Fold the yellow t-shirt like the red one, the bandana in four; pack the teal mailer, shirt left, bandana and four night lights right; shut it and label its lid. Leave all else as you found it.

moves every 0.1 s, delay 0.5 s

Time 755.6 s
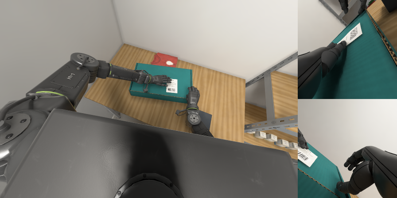C565 R565644329514566574512425565036t512515604i517563605m503563605r489563602l477565592e585614214 L522660352525596512406527482024t546413563i522380580m504371585r485378582l467397571e436578320

hold
R500502500 Li500503504
hold
R500502500t500500501
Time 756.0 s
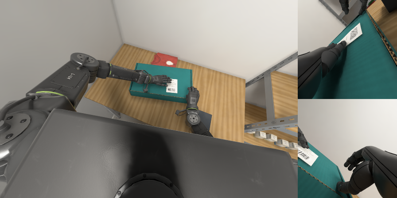C565 R565644329514566574512425565036t512515604i517563605m503563605r489563602l477565592e585614214 L522660352526596512406528482024t546413563i522380581m504371585r485378582l467397571e436578320

Rt500499501
Rt500498501 Li500504505
hold
R500501501t500496500 Li500505505
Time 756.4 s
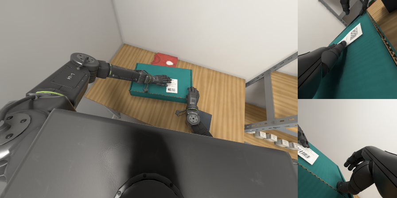C565 R565645329514566574512425565035t512516604i517563605m503563605r489563602l477565592e584615214 L522660352526596512406528482024t546413563i522380582m504371586r485378582l467397571e436578320

Li500503503m500514513
Rt500495500 L498506499i500502502
R500502500t500495501 L495506501
R500503500t500494501 L492505503i500502501
R500504500 L490505504i500502501
Rt500493501 L488504505i500502501
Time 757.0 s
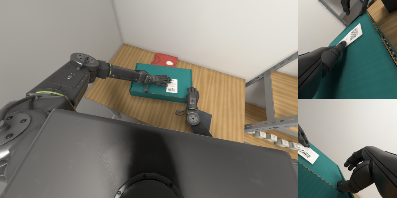C565 R566645329514566574512425565033t513518604i517563605m503563605r489563602l477565592e585615214 L522660352526596512406528482024t546413563i522380583m504372586r485378582l467397571e436578320

Rt499492501 L487505506i499502501m499513512
Rt499490501 L486505507i499502500
Rt499489501 L487505507
R500503502 L488504507i499504502m497513511
Rt499488501 L491504505i499503501
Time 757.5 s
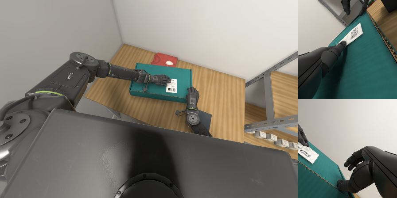C565 R565646329514566574512425565032t513519604i517563605m503563605r489563602l477565592e584615214 L520660352525596512406527482024t546413563i523380582m505371586r485378582l467397571e435577321

Rt499487500 Li499502501m496513512
Rt499486500 Li499501500m495513511
R500504501 Li500501501
Rt499485501 L497504501i500501502
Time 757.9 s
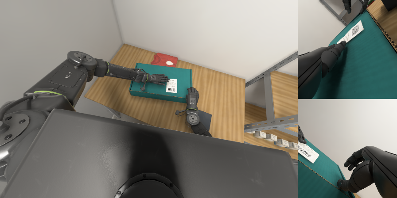C565 R565646329514566574512425565031t513519604i517563605m503563605r489563602l477565592e584615215 L517660354525596512405527482024t546413563i523380581m506371586r485378582l467397571e434576321

Rt499484501 Lm495514513
R499503501 Lm494514513
Rt499483501 Li500502503
Rt499482501 Lm494513512
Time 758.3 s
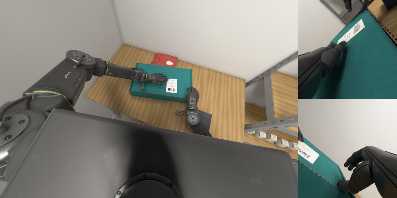C565 R565646329514566574512425565032t513519604i517563605m503563605r489563602l477565592e584615215 L515660355525596512405527482024t546413563i522381581m506371585r485378582l467397571e433576321

Rt499482501
Rt499481501 L501504501
L507504501
Rt500480500 L512504500
L516505500i500501503
R501504500t501479500 L519505499m497511510
Rt502479500 L520504499i500500501
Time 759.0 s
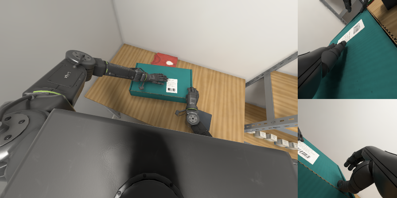C565 R565646329514566574512425565032t512518604i517563605m503563605r489563602l477565592e584615215 L515660355525596512405527483024t546413563i522381581m504371586r485378582l467397571e433576321

Rt502478500 L520504498i500500499m502510509
R501504500t502478500 L520504497i500500499m503509508
L520504497m504508508
Rt503478499 L520504497m505507507
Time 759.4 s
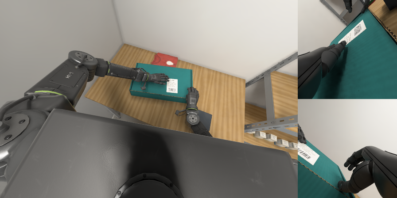C565 R566645329514566574512425565033t511518604i517563605m503563605r489563602l477565592e585615215 L519660355525596513406527482023t546413563i522380583m499373588r485378582l467397571e436576321

Rt503478499 L521504497m506506507
R501504500 L521504497m507506506
R500503500 L517504494i501498498m507507507
L510504490i501498497m505505505
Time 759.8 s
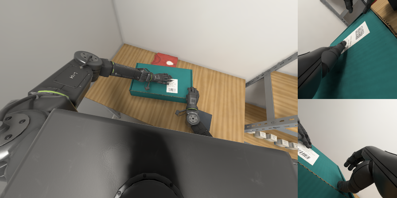C565 R566645329514566574512425565033t512517604i517563605m503563605r489563602l477565592e585615214 L525659355526596513406528481022t546413563i522381584m497375589r485378582l467397571e440577321

Rt503479499 L504504485m505507506
Rt503480499 L501503483i501499498m506506506
Rt503481499 L499503481i502499497m507506506
Rt503483499 L498503482i502499497m507506506
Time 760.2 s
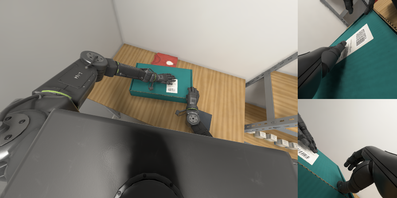C565 R566645329514566574512425565034t513517604i517563605m503563605r489563602l477565592e585615214 L531659354525596512406527481023t546413563i522381583m499373588r485378582l467397571e445577322

R499503499 L498503482i502499497m508506506
Rt502484499 L498503482i501499497m508506506
R499503499t502485500 L496504485i501499496m507506506
Rt502487499 L491503490i501498495m506506506
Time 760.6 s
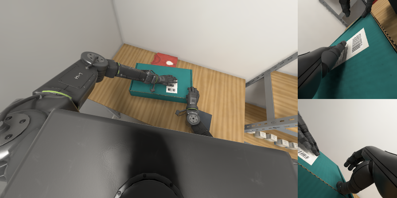C565 R566645329514566574512425565035t513515604i517563605m503563605r489563602l477565592e584615214 L532660350524596512406526480024t546413563i522380582m500372586r485378582l467397571e445578321

R499502499t502488499 L487503496
Rt502489499 L484503499i499501502
Rt502490499 L483503501i499502504
Rt502492499 L482503502i499503505m502508508
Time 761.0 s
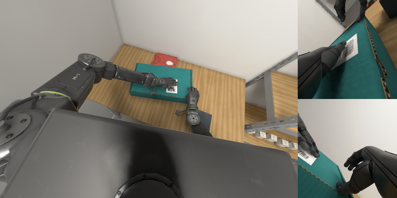C565 R566645329514566573512425565036t513515603i517563605m503563605r489563602l477565592e584615214 L531660345524596512405526480025t546413563i523379581m504371586r485378582l467397571e442579320

Rt502492500 L482503502i500500501
L482503502i500501501m499509509
L482503502i500501502m498509509
Rt502493500 L482503502m497509510
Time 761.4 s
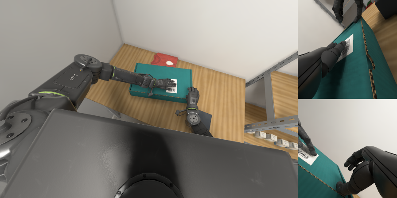C565 R565645329514567573512425566036t513514603i517563605m503563605r489563602l477565592e584615214 L528660344524596512405526481026t546413563i523378579m509370584r485378582l467397571e438579320

Rt501494500 L482504502i500502502m496509510
L482504502i500501501m496510510
R499503500t501495500 L482504502m495510510
Rt501496500 L482503502i499502502m495510511
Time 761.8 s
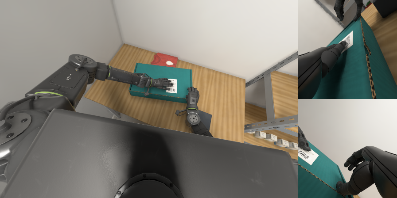C565 R565645329514567573512425566036t514515603i517563605m503563605r489563602l477565592e584615214 L522660344524596512405526482026t546413563i523378580m510370584r485378582l467397571e434579319

Rt501496500 L484503499m495511511
Rt501496501 L488503494i499503503m494511511
R499502500t501496501 L493504488i500503503m495511511
L495504484
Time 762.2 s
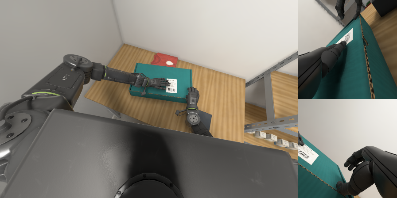C565 R565645329514567573512425565036t513515603i517563605m503563605r489563602l477565592e584615214 L517660345524596512405526482026t546413563i523378580m508370584r485378581l467397571e430578319

R499503500t501496501 L496504483i501503503m500511511
L497503482i501503504m503511510
Rt501496502 L498504481i502503504m506510510
Rt501495502 L498504481m507510510
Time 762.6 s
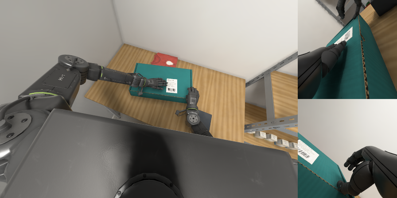C565 R565646329514567573512425565034t513516602i517563605m503563605r489563602l477565592e584615214 L513660345524596512405526482025t546413563i522379581m502370585r485378582l467397571e426578318

R500503500 L501504483i502502503m508510510
Rt501493501 L506504488m509510510
R500503501t501492501 L512504491i503503503m509510510
R500503501t501491502 L516504493i502505505m510509509
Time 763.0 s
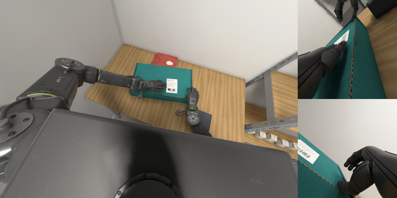C565 R566646329514566573512425565033t513518603i517563605m503563605r489563602l477565592e584615214 L512660340524596512405526481024t546413563i521380581m496372586r485378582l467397571e423579315

Rt501490502 L519504494i503504504m511509508
R501504501 L519504495i502502501m510509508
Rt502488501 L519504496m508509508
R501504501 L519505496i501500500m507509508
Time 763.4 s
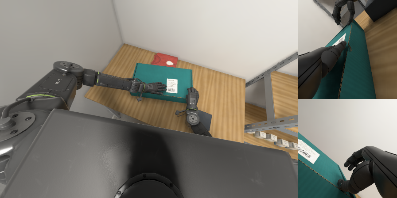C565 R566646329514566573512425565031t513520603i517563605m503563605r489563602l477565592e585615214 L513660336525596512406527480024t546413563i521380582m497372586r485378582l467397571e421581314

Rt502486501 L519504496i501501501
L519504497m504509508
Rt502484501 L518504497i500501500
L518504497m502508508
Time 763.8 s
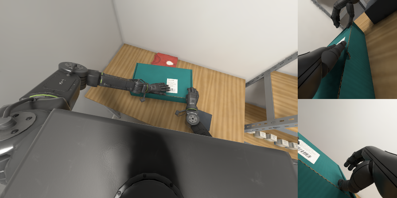C565 R566646329514566574512425565030t512520604i517563605m503563605r489563602l477565592e585615215 L518660335525596512406527481023t546413563i523381583m503373587r485378582l467397571e425583314

Rt502483501 L518504496i499501501
Rt502482501 L519504496i499500500
L516504497m501506507
Rt502481501 Li500500501
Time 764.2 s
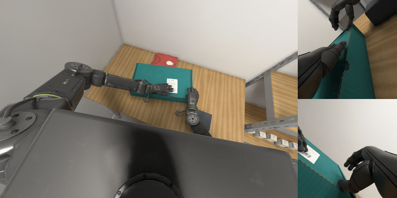C565 R566646329514566574512425565030t513520603i517563605m503563605r489563602l477565592e585615215 L524660334525596512406527481022t546413563i524381583m506373587r485378582l467397571e429584315

Rt502480501 Li500500501m500506506
Lm500509509
R500503501t501479501 Li500499500m500508508
Rt501479501 Lm500507507
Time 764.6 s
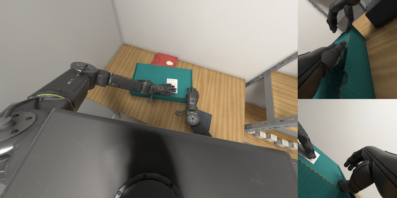C565 R566646329514566574512425565031t513520603i517563605m503563605r489563602l477565592e585615215 L529660333525596512406527481023t546413563i523381582m506373587r485378582l467397571e433585316

Rt501478500 Lm499507507
L501503499i500500499
Rt502478500 L500503494i500501500m499506506
R501504500 L499504489m499505505
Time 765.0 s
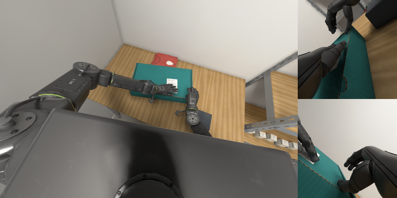C565 R566646329514566574512425565031t513519604i517563605m503563605r489563602l477565592e585615215 L531660333525596512406527481024t546413563i523380582m505372587r485378582l467397571e435585317

L499504484
R500504500 L497504484i500501501
R500503500t501479500 L493503487i500501501
L488503494i500501502m504507507
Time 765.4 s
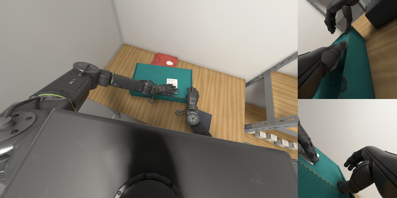C565 R566646329514566574512425565033t513518604i517563605m503563605r489563602l477565592e584615215 L531660333525596512405527481024t546413563i523379581m504372587r485378582l467397571e435585317

Rt500479499 L485503498m505507507
L484504500i501501502m505508508
L483504501
R499503499 L482504501
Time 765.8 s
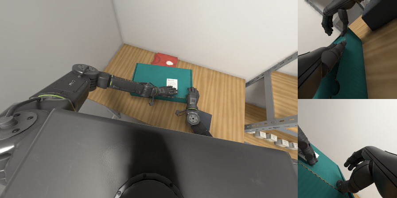C565 R566645329514566574512425565033t514517604i517563605m503563605r489563602l477565592e584615214 L530661328524596512405526481025t546413563i522379580m500370585r485378582l467397571e434586315

R499503499t499482499 L482503502
L482503502m499509509
Rt499484499 L482504502i499502503m499509510r500501501
Rt499485499 L482504502m498509510
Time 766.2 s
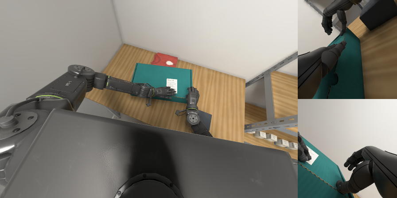C565 R566645329514566574512425565035t514516604i517563605m503563605r489563602l477565592e584615214 L526661328524596512405526481026t546413563i523378580m505370584r485378581l467397571e430586314

Rt499487499 L482504501m498510510
R500503499500500500500t499488499 L482504502i499504504m497511511r500501502
Rt499489499 L483504502i499504504m497511511
Rt499490499 L483504502m497511511
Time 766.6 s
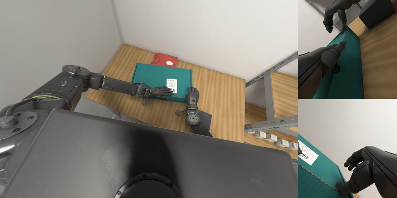C565 R566645329514566574512425565036t514515604i517563605m503563605r489563602l477565592e584615214 L520661328524596512405526482026t546413563i523378580m507370584r485378581l467397571e426585313

R500502500t498492499 L487504501i500503502r499500500
Rt498492499 L492504501i500503503r500501501
Rt498492499 Lm498512512
R500503500
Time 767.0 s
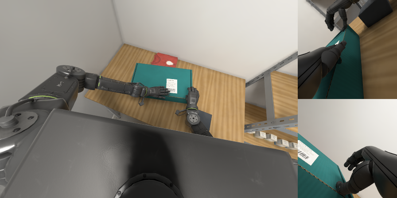C565 R565645329514567573513426566036t514515603i517563605m503563605r489563602l477565592e584615214 L515661329525596512405526482026t546413563i523379580m505370584r485378581l467397571e421584312

Rt498493500
Lm498513512
Rt498493500 Li499503504r500501500
Rt498494500 Lm498513513
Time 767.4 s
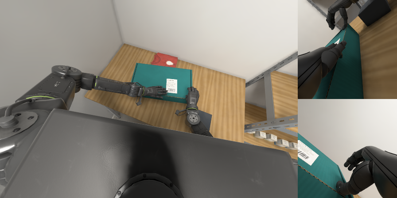C565 R565645329514567573513426566035t514515602i517563605m503563605r489563602l477565592e584615214 L512661329525596512405527482025t546413563i523379580m504370584r485378582l467397571e418584311

Rt498495500
Lm498513513r500501501
R501502500t498496500 Lm498513512r500499500
R501503500 Lm498514513
R501502500 L498503500
R501501500t497492501r500501500 L497501500
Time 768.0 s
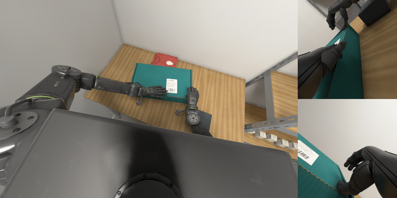C565 R565645329514567573513426566034t514516602i517563605m503563605r489563602l477565592e584615214 L512661329525596512405527482025t546413563i522379581m504370585r485379582l467397571e418583311

R500499500t498495502 L496497501i500503504
R500496499t499501502i500498500m500499500l500501500 L495491502i500503503m498513512
R500493499t500507501i500495500m500498500 L494484502
R500489499t499498501i500502500m500502500r500501500l500501500 L493476502i500500499m498511509
R500486498l500501500 L491474502499499501500m499508506
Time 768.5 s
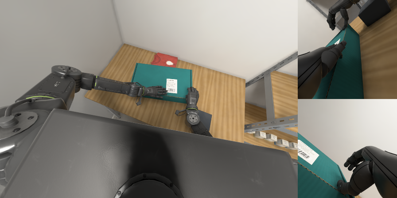C565 R565646329514567573513426566033t514517602i517563605m503563605r489563602l477565592e584615214 L512661329525596512405527482025t546413563i522379581m504371585r485378582l467397571e418583311

R500484497t500497500i500502500m500501500r500499500l500499500 L490474504498497499500m501495495
R500483497t500497500i500502500m500501500r500501500l500501500 L487478506496494498500i500496496m502488490
R500482497t500499500i500501500 L486480509495490496500m502488489
R501483496t500496500i500504500m500504500r500504500l500504500 L484482513493487495500
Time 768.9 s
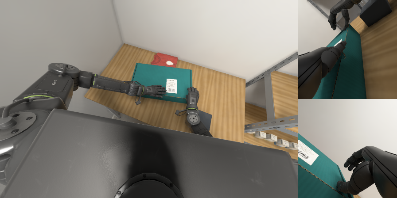C565 R565645328514567573513426566031t513518604i517561605m503562605r489564602l477566592e584615213 L511658329524596512405526482019t546413563i522384586m503378593r485378582l467397571e417580312

R501484496t500499500i500501500m500501500r500501500l500501500 L482484516492485494500i501497496
R502484495t500495500i500504500m500504500r500504500l500504500 L482486519492485493500i501498498
R503485494500501500500t500499500i500500501m500501500r501500500l500501500 L482487521493485493500
R505485493t500494500i500505500m500505500r500505500l500505500 L482488523493485493500i500498498
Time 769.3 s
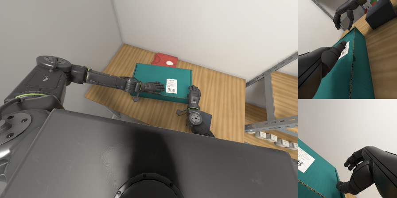C565 R565640328514567573513425565036t513515604i517564605m503564605r489564602l477566592e586614212 L507650331524597511406526478020t546413563i522383586m503378592r485378582l467397571e413574312

R506486492t500500501i501500500m500501500r500501500l500501500 L481489525493485494500
R507486491t500495500i500505500m500505500r500505500l500504499 L480490526492485494500
R509487490t500499500i500501500m500501500r500501500l500502500 L480492526492485494500
R510486490t500494500i500506500m500505500r500505500 L480492527492485493500
